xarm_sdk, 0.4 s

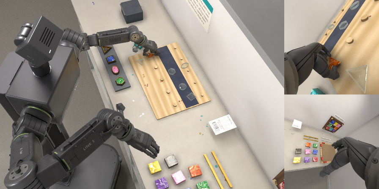R 474 -165 449, 0 0 -100, 100 0 0, 81, tips 13 -10 103, 18 89 104, 3 90 105, -11 90 102, -24 88 86. L 338 567 16, 0 0 -100, -97 -24 0, 22, tips 14 -15 91, 14 -62 92, 6 -37 57, -8 -33 50, -18 -33 45. Base. Camera 598 -602 1531, -14 51 -85, 97 24 -2
right.set_servo_cartesian([473.5, -164.8, 449.3, -179.9, 0.1, 89.9])
right.set_gripper_position(850)
right.move_thumb(12.6, -10.4, 103.3)
right.move_index(17.7, 89.0, 104.3)
right.move_middle(3.3, 89.6, 105.3)
right.move_ring(-10.5, 89.9, 102.2)
right.move_little(-23.7, 87.8, 85.8)
left.set_servo_cartesian([337.7, 566.5, 16.0, 179.9, 0.2, -75.9])
left.set_gripper_position(235)
left.move_thumb(13.8, -14.8, 90.7)
left.move_index(13.9, -62.5, 92.0)
left.move_middle(5.6, -36.7, 56.5)
left.move_ring(-7.8, -33.4, 50.2)
left.move_little(-17.7, -32.8, 45.2)
base.move(0.0, 0.0, 0.0)

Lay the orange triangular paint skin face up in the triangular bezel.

right.set_servo_cartesian([473.5, -164.7, 449.3, -179.8, 0.0, 89.9])
left.set_servo_cartesian([311.6, 564.5, 45.9, 179.8, 0.2, -73.9])
left.set_gripper_position(80)
left.move_thumb(13.6, -17.8, 89.7)
left.move_index(14.7, -56.9, 90.5)
left.move_middle(5.6, -36.7, 54.8)
left.move_ring(-8.8, -34.4, 48.7)
left.move_little(-17.7, -33.8, 44.8)
base.move(-0.1, 0.0, 0.0)
